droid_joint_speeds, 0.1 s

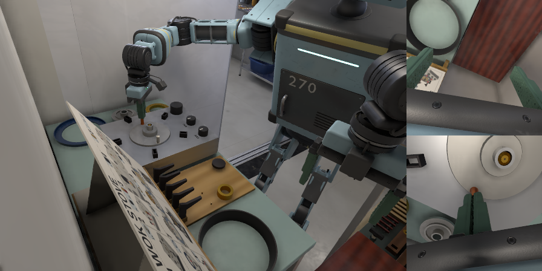R joints 80 73 -64 100 82 -88 84, 446 -457 932, 1 0 -100, 85 52 1, 2. L joints 124 36 -92 91 102 -96 55, 519 193 1099, 0 0 -100, 0 100 0, 110. Torso joints 461. Base. Camera 912 192 1426, -64 -50 -59, -66 75 8

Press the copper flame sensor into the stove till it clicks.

[-0.01, 0.04, 0.01, 0.09, 0.00, 0.00, 0.05, 1.00, 0.01, 0.06, 0.01, 0.09, 0.00, 0.01, 0.03, 0.00, 0.001, 0.000, 0.000, 0.00]
